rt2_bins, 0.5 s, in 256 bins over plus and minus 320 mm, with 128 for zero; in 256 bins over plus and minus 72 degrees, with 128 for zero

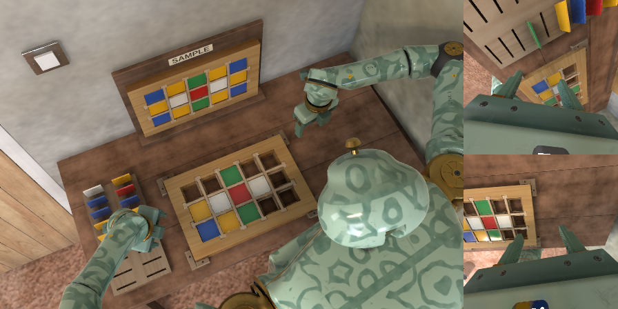R 395 -216 225, 0 1 -100, 0 -100 -1, 72. L 400 284 139, 12 -28 -95, 64 -71 29, 72. Base. Camera -21 288 1384, 36 -21 -91, -55 -84 -2

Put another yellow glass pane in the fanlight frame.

0 128 128 128 128 128 128 88 145 164 122 173 93 70 88 128 128 128
